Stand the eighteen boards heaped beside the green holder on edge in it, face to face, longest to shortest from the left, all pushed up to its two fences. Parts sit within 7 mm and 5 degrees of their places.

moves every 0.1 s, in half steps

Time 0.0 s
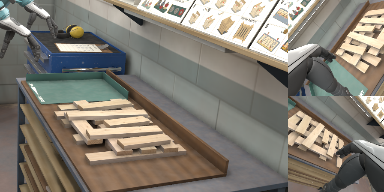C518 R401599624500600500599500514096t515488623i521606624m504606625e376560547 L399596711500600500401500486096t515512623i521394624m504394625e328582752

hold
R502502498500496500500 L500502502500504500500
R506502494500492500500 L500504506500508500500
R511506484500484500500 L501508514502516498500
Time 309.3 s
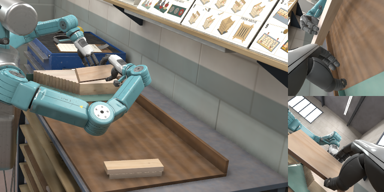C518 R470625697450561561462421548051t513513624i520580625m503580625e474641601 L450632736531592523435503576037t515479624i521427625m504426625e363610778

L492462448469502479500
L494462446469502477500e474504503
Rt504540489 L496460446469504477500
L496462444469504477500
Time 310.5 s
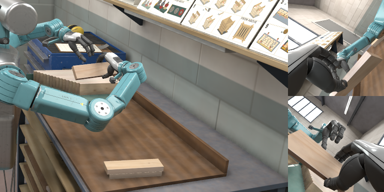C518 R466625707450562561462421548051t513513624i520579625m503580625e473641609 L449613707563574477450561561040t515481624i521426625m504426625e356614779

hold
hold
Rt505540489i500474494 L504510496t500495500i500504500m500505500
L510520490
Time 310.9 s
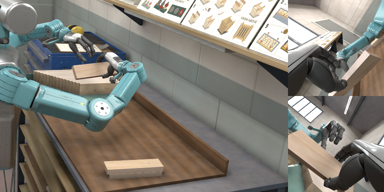C518 R466625707450561561462421548051t514513624i520579625m503580625e473641609 L450614707563574477450561561036t515479624i521427625m504428625e357614779

L517534483502502498500i500504500m500505500
L521544477t500497500i500504500m500505500
L519540479502502498500t500497500i500504500m500505500
R500500500 L513526484i500504500m500505500e516506499
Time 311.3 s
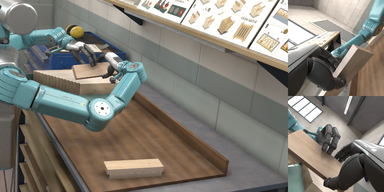C518 R466625707450561561462421548051t514513624i520579625m504580625e473641609 L454622703563574477452561563026t515474624i521432625m504434625e362617779

Lt500497500i500504500m500505500
L500504498t500497500i500504500m500505500
L500500500t500497500i500504500m500505500
Lt500496500i500504500m500505500
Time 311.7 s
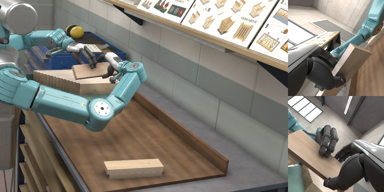C518 R466625707450561561462421548051t514513624i520579625m504580625e473641609 L454623702564574477452561563018t516471624i521437625m504440625e363617779

Lt500496500i500504500m500505500
Lt500501500i500504500m500500499
Li500504500m500500499
Li500504500
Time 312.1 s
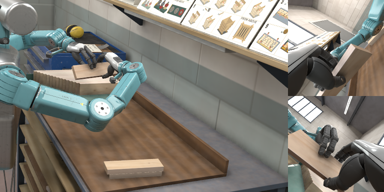C518 R466625707450561561462421548051t514513624i520579625m504580625e473641609 L454623702564574477452561563016t515472624i521441625m504441625e363617779

Li500505500
Rt502521497i500486498m500492499 Lt500493499i500503499m500501500
Rt501500500i500500501m500500501 Lt501486497i500506497m500503499
R502498498t500499500i500501500m500501500 Lt501481495i500509496m500505498
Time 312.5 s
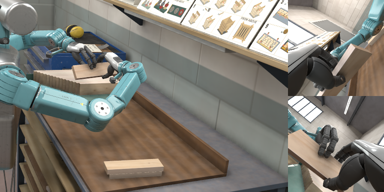C518 R466625707450561561462421548054t515511624i521581626m503581626e473641609 L454623702564574477452561563013t516470624i521442625m504441625e363617779

Rt500499500i500502500m500502500
R511492484498500498500t500499499i500502499m500502499 Li499511496m500506498
R527480463496500498500t500499500i500503500m500503500e511478472
R540478435494502496500t500492500i500508500m500508500e514474452
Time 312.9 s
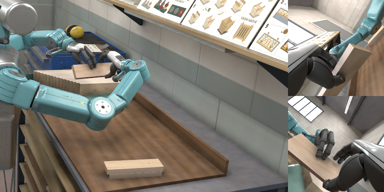C518 R470622701451563560461422549059t514509624i521584626m503584625e474639606 L454623702563574477452561563012t515469624i521443625m504442625e363617779

R547492414488506494500t500493500e512480432 L500500500
R544506402484508491500t501496500i500503500m501504500e507486418 L502508512504502502500
R538520397480508491500t501500500m501500500e501490414 L505518528510504504500
R534528399480508491500e497490416 L508530550516506509500
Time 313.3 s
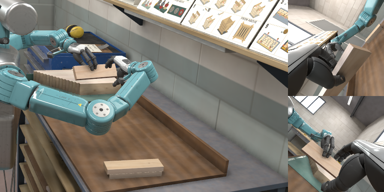C518 R479625680459573555460431561069t515504624i521589626m504589625e475635590 L455626706561576479452557566012t515469624i521443625m504442625e361617779

R534530399480506489500t500501500m500499500e491490420 L509542570519508515500
R534530399480506489500e489488426 L511550584523510517500
R534528399480508489500e485486429 L509554588525510517500
R534528399480508491500e482486433 L509554586527510517500
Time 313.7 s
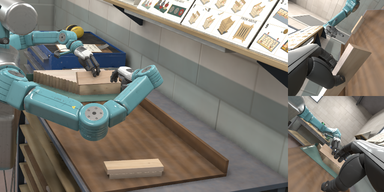C518 R486631658468583547459444572069t515505624i521588626m504589625e473633573 L457637724550586489451539578012t515469624i521443625m504442625e359618779

R534528399480508491500e480484437 L511552586527510517500
R534530399480508489500 L513556587527510517500
R534530401478508489500 L511556588527510517500
R532530401478508489500 L511554584527510517500
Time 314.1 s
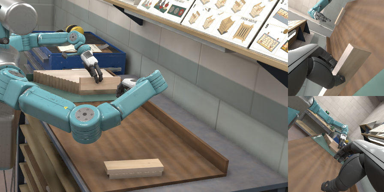C518 R494638636477591536460458581069t515505624i521588626m504589625e468630560 L458649744539592503454517587012t515469624i521443625m504442625e362619779

R534530399480508489500 L511550582525508517500
R534528399480508489500 L510542566521506515500
R534528401480508491500e479482465 L504530546516504511500
R532530401480508491500e483482469 L503516526510502504500
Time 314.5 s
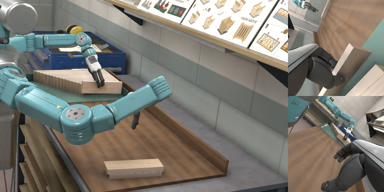C518 R501645614486596524463472589069t515505624i521588626m504589625e463628551 L460658757531594514457501590012t515469624i521443625m504442625e367620778

R534530401480508489500e481484471
R534530401478508489500
R534530401478508489500
R532530401480508489500
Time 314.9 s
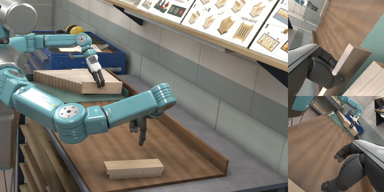C518 R509651592494599510467488594069t515505624i521588626m504588625e459625546 L460658757531594515457500590012t515469624i521443625m504442625e368620778

R532530405482508489500
R527524421484506491500
R520516447488504496500
R511508470492502498500
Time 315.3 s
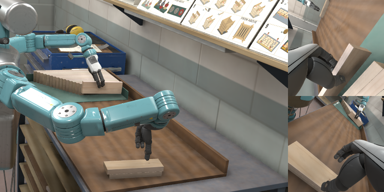C518 R514656577499600501470499595069t515505624i521588626m504588625e458624545 L460658757531594515457500590012t515469624i521443625m504442625e368620778

R504504488
R500500498498500498500
hold
hold
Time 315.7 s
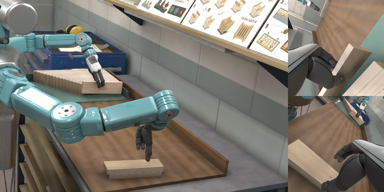C518 R514656576500600500470500596069t515505624i521588626m504588625e458624545 L460658757531594515457500590012t515469624i521443625m504442625e368620778

R500530500 L502512504502500498500
R500556500 L504522506504500494500
R500556500 L506524508504500494500
R500536502 L508520508502500496500
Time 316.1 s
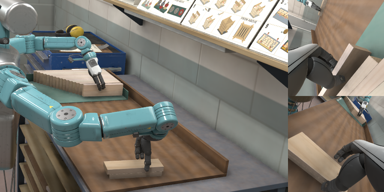C518 R514665576500600500470500596069t515505624i521588626m504588625e457627544 L461662759534593517457499590012t515469624i521443625m504442625e367622778

R500518502 L512514506
R500506500 L512508504
L508502502
hold
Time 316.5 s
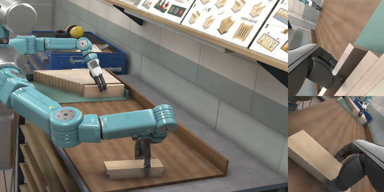C518 R514667577500600500470500596069t515505624i521588626m504588625e457627544 L463663759534592517457499590012t516469624i521443625m504442625e368623777

hold
R502502500t500503500i500499500m500497500 L502500504t500487496i500508497m501505498
Rt500506500i500496500m500495500 L502496506502498500500t500496499i500503499m500502499
Rm500495500 L502496502510494502500t500501500i500499500m500499500
R500502500t500505500i500496500m500495500 L504494498520490509500t500501500
